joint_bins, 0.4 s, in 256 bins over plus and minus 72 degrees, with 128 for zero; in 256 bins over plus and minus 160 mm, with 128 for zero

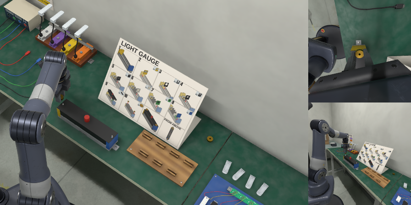R joints -52 18 79 0 83 -75, 317 326 107, 0 1 -100, 80 60 1, 24. Torso joints 309. Base. Camera -32 -671 1536, 38 45 -81, 84 -54 9

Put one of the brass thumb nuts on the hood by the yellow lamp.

130 127 132 127 126 122 0 128 128 128 128
